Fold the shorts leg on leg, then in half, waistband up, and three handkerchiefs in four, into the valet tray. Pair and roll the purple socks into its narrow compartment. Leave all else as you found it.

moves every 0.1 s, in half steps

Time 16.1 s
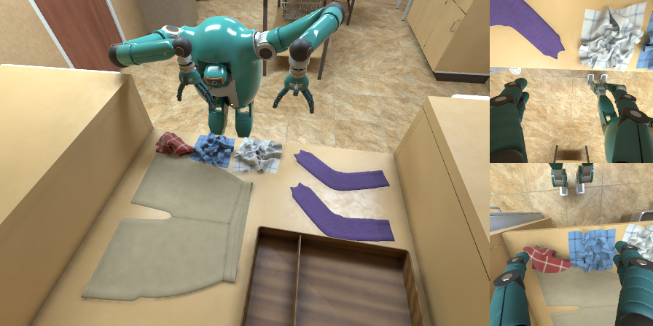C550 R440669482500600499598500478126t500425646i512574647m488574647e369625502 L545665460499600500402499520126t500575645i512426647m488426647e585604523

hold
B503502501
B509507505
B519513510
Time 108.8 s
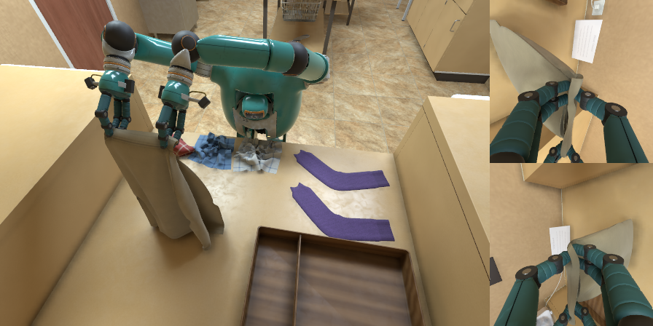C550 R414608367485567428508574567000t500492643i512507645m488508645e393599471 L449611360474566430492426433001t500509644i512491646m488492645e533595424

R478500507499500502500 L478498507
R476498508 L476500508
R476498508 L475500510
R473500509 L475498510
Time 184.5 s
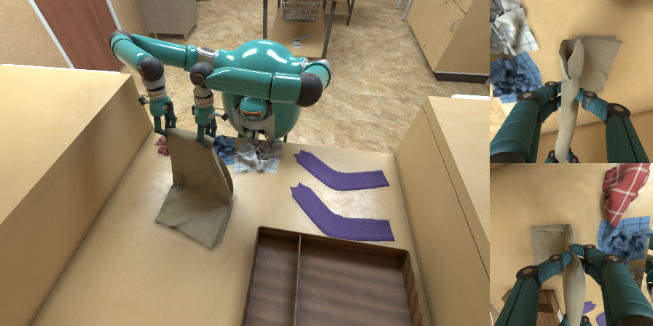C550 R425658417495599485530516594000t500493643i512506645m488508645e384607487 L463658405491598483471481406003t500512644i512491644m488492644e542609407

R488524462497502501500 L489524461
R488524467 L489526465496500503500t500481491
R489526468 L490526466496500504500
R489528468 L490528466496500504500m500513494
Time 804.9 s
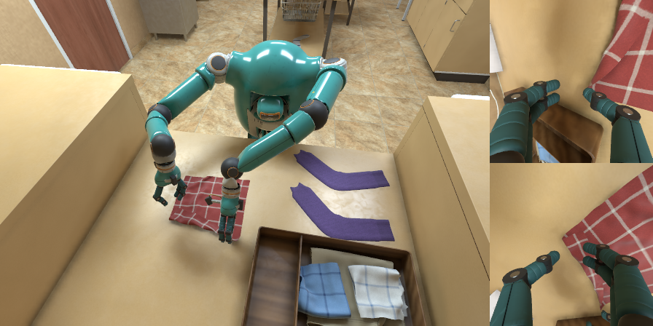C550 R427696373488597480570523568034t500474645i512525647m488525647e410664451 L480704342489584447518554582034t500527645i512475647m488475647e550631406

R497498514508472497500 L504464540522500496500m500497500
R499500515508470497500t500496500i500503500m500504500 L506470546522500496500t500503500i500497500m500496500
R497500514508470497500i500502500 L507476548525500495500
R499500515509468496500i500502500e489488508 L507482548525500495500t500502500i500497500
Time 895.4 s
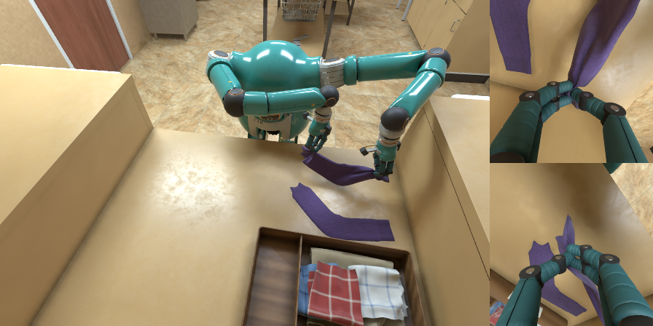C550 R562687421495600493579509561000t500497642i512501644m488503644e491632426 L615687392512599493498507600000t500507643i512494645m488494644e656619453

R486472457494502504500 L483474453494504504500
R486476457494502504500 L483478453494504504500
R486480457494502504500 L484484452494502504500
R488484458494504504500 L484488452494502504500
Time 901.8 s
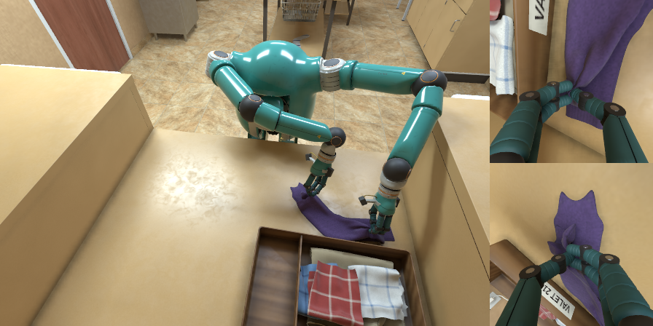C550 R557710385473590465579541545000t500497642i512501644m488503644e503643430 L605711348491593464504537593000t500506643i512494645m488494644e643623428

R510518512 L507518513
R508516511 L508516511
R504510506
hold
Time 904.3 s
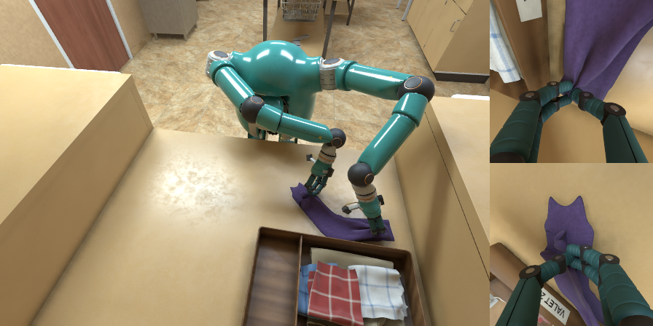C550 R558713387473590465579541545000t500497642i512501644m488503644e505644431 L604706347539587469507530595000t500506643i512494645m488494644e626619414

hold
hold
L500506504505500498500
L500512509509500496500
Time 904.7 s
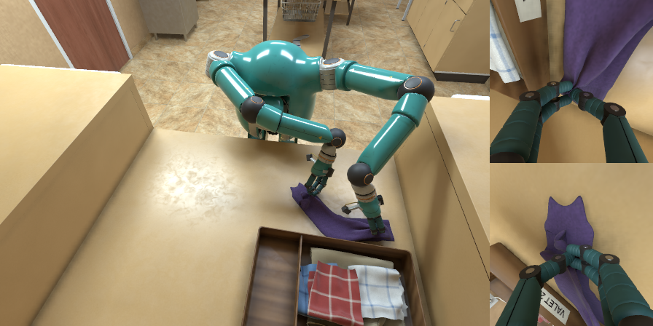C550 R559713387473590465579541545000t500497642i512501644m488503644e505644431 L604706347539587471507529595000t500506643i512494645m488494644e625619413

L499516511512500495500
L499516511512500495500
L499516511512500495500
L499516511512498495500
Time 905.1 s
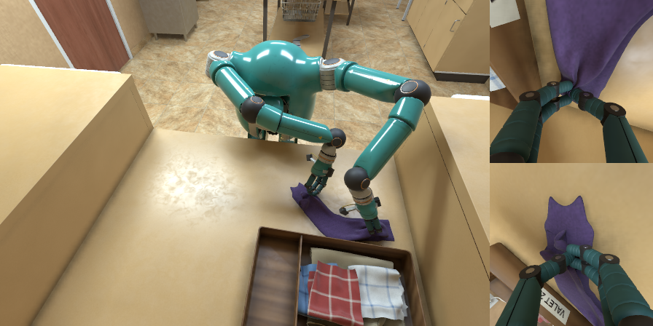C550 R558713387473590465579541545000t500497642i512501644m488503644e505644431 L604710350543588478508520598000t500506643i512494645m488494644e623621411

L499516511510500494500
L499514511509500496500
hold
L499502502503500499500
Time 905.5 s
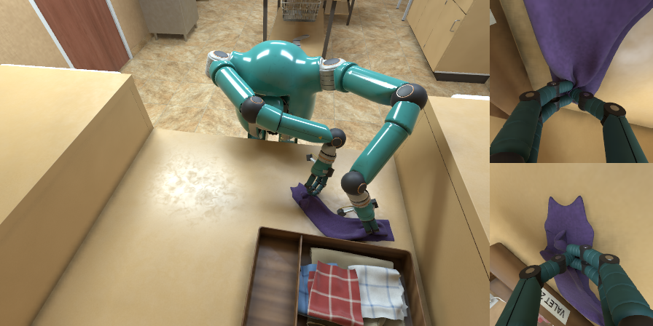C550 R558713387473590465579541545000t500497642i512501644m488503644e505644431 L604713352545588483509514599000t500506643i512494645m488494644e620622409

L500500500
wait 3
Lt500490496i500507497m500506498
Lt500502500i500498500m500497501
Lt500509503i500492502m500491503
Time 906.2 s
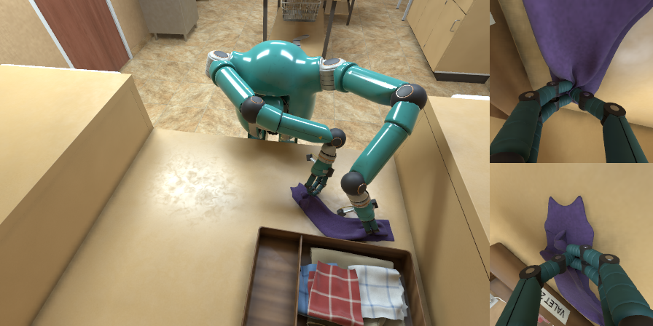C550 R558713387473590465579541545000t500497642i512501644m488503644e505644431 L604713352546587484509514599000t500508643i512492645m488493645e620622409

Lt500510503i500491502m500491503
Lt500509502
Lt500503500i500497500m500497500
hold
Lt500504500i500496500m500495500
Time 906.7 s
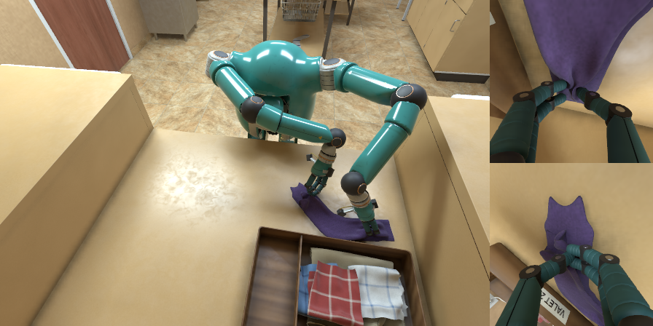C550 R558713387473590465579541545000t500497642i512501644m488503644e505644431 L604713352546587484509514599014t500516645i512485646m488485647e620622409

Li500495500m500495500
hold
hold
Lt500505500i500495500m500495500
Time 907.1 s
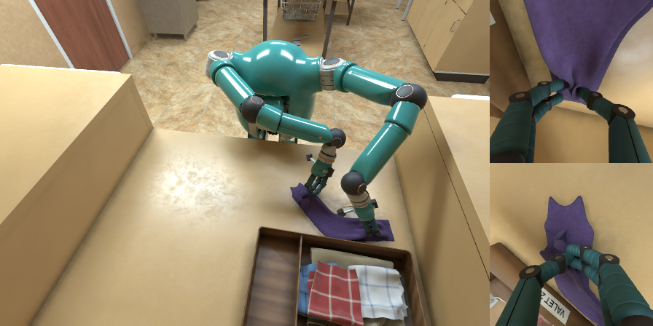C550 R558713387473590465579541545000t500497642i512501644m488503644e505644431 L604713352546587484509514599023t500521645i512480646m488480647e620622409

L502496505
L503494508
hold
hold
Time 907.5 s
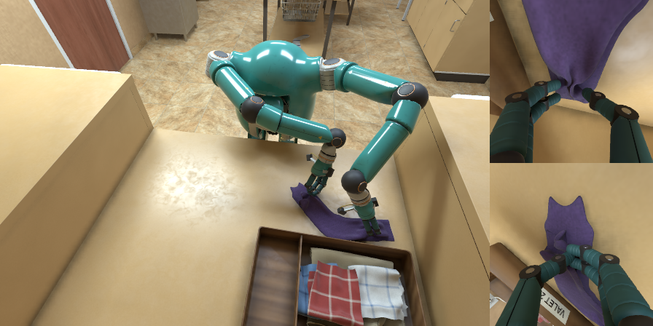C550 R559713387473590465579541545000t500497642i512501644m488503644e505644431 L604712353546587484509514599032t500525645i512476647m488476647e621622410

hold
L500484500t500501500i500499500m500499500
L502466501
L504456500500502509500
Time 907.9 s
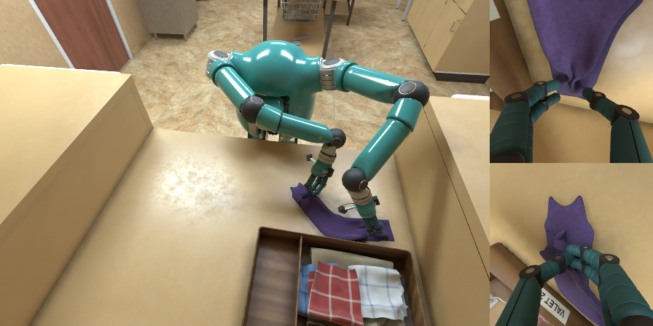C550 R558713387473590465579541545000t500497642i512501644m488503644e505644431 L604709353546587484509514599033t500526645i512476647m488476647e622620411

L507458499501502521500
L511458501503502526500
L511460501503504526500
L513464502503504526500
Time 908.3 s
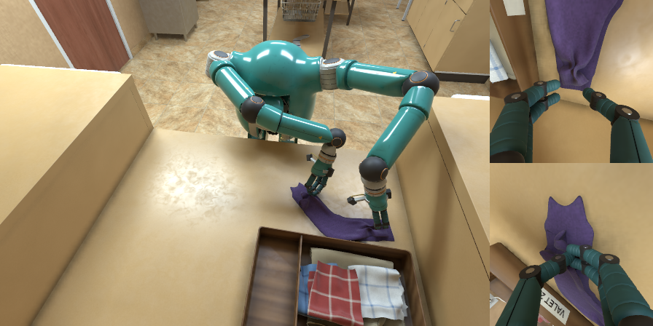C550 R559713387474590465579541545000t500497642i512501644m488503644e505644431 L606699353530594484509514599034t500526646i512475647m488475647e631617418

L513472502502504523500
L508484502
L503494499500500504500
hold
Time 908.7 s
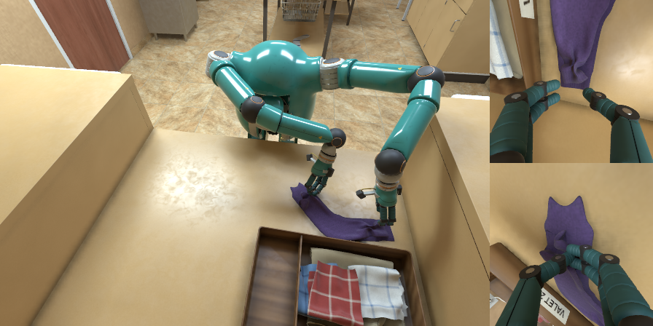C550 R559713387474590465579541545000t500497642i512501644m488503644e505644431 L607695353520597484509514599034t500526646i512475647m488475647e635616422

L500500500
hold
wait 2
L502502501
hold
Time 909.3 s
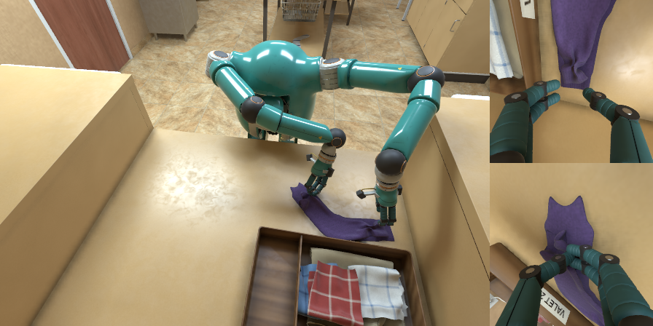C550 R558713387473590465579541545000t500497642i512501644m488503644e505644431 L607695353519597484509514599034t500526646i512475647m488475647e636616422

hold
hold
R499494497501500498500 L502492501500490504500i500499500
R498488495 L503482504500480509500t500501500m500499500
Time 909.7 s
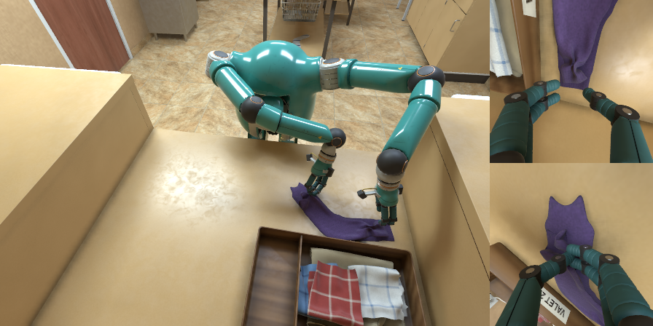C550 R558712387474590465579540546000t500497642i512501644m488503644e505644431 L608695353518597485503514599034t500526646i512475647m488475647e636616423

R499484493504500497500 L504478504499476511500
R499484493 L504480504497474510500t500502500i500499500m500498500
R497482492504500497500 L505480503496472512500t500501500e508490511
R497482492504500497500 L503480504498472513500t500501500i500499500
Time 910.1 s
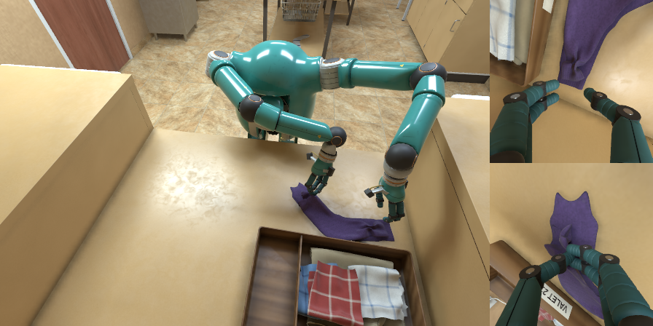C550 R558709385476591467580538547000t500497642i512501644m488503644e504643430 L609690354513598486483516597037t500528646i512474647m488473647e638615425

R497480492504500497500 L504480504498472513500i500499500
R499480493504500497500 L504482504498472513500t500501500i500498500m500499500
R498480490504500497500 L505484503498470513500t500501500
R497482492 L503486504498470513500i500499500
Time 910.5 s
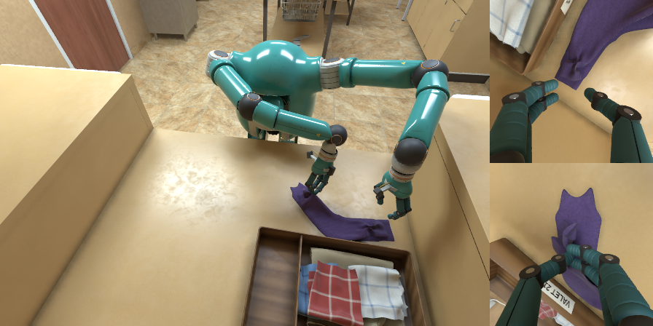C550 R558705384477593470581535547000t500497642i512501644m488503644e503641430 L609687355507599487463515592038t500528646i512472647m488473647e640614428

R499482493503500499500 L501490503497470510500
R499482493504500497500 L500490504496468507500
R499482493 L501492503497466505500
R500482491501500498500 L501492503499464506500
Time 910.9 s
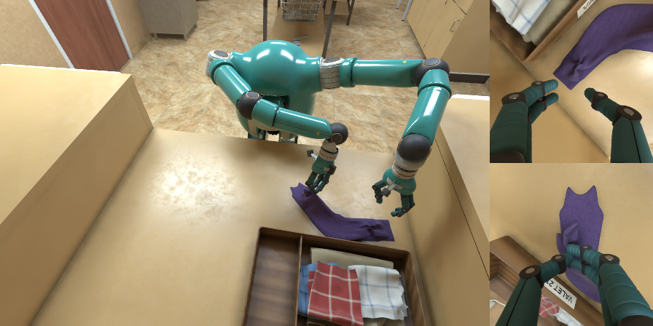C550 R557701382479593471581533548000t500497642i512501644m488503644e502639430 L609684356504599486442514580039t500529646i512472647m488472647e641614429

R502484492501500498500 L498492504500464504500
R501486494503500499500 L500492504498464504500
L498494504497466505500e499490506
Re500492500 L498494504497464505500
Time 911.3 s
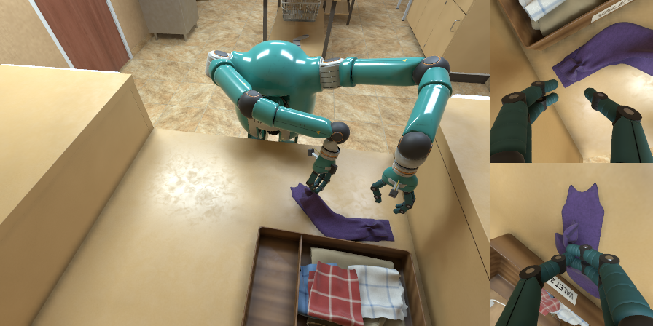C550 R558698381479594473581532549000t500497642i512501644m488503644e503638430 L609683357504599487422512562039t500529646i512472647m488472647e641613430

L496494503500464504500
L498492504500464504500
R500500500 L496494503499462506500
L496496503497462505500
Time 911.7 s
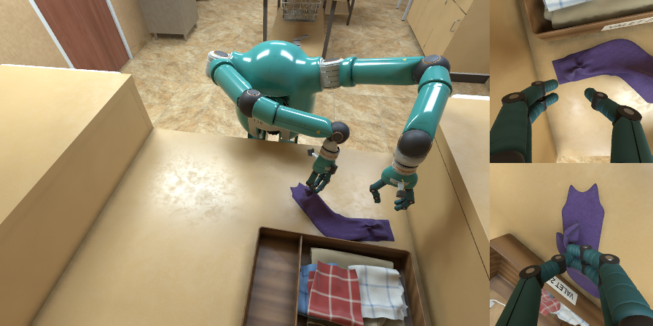C550 R558698381479594473581532549000t500497642i512501644m488503644e503637430 L609682357504599487408509538039t500529646i512472647m488472647e641612430

L496496503497464505500
L496496503497464505500
L496496503500462504500
L498498504500462504500
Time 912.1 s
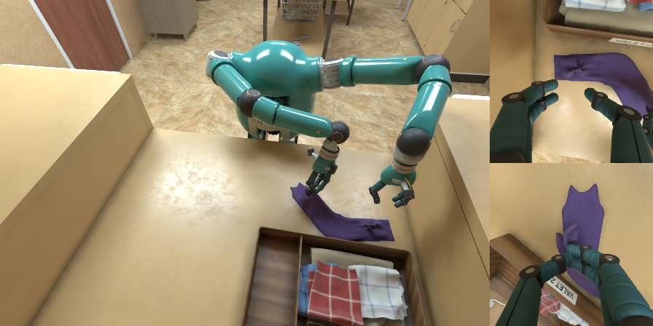C550 R558698381479594473581532549000t500497642i512501644m488503644e503637430 L608681358505599487400505507039t500529646i512472647m488472647e641612431

L496498503497462505500
L498500504497464505500
L498500504497464505500
L498500504500462504500
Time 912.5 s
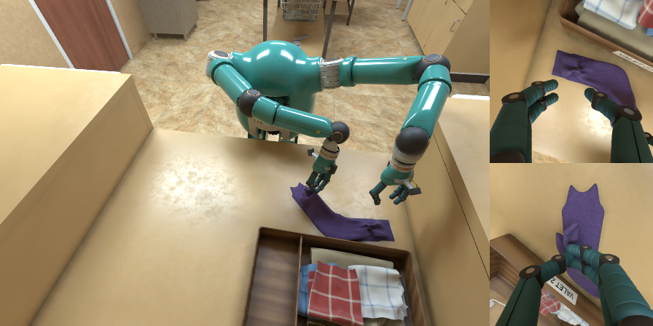C550 R558698381479594473581532549000t500497642i512501644m488503644e503637430 L607681359504599487401502483039t500529646i512472647m488472647e642612431

L496500503500464504500e496492500
L496500503497464505500
L496500503497464505500
L498500504500464504500
